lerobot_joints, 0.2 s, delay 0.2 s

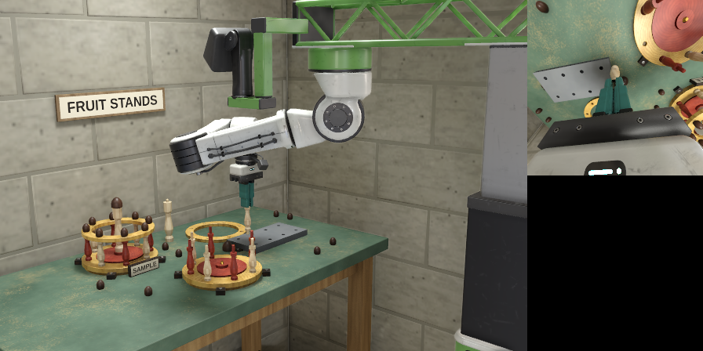R joints -34 75 88 98 -75 -93 -63, 771 -138 167, 0 0 -100, 0 100 0, 6. Torso joints 526. Base. Camera -462 1088 625, 67 -71 -21, -73 -69 -1
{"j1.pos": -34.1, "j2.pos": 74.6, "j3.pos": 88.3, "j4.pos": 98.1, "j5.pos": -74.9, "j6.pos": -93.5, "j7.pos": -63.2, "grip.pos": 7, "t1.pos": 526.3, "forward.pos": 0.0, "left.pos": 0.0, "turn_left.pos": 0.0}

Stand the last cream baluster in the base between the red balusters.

{"j1.pos": -47.7, "j2.pos": 72.7, "j3.pos": 91.7, "j4.pos": 106.9, "j5.pos": -73.1, "j6.pos": -93.4, "j7.pos": -58.8, "grip.pos": 0, "t1.pos": 526.3, "forward.pos": 0.0, "left.pos": 0.0, "turn_left.pos": 0.0}
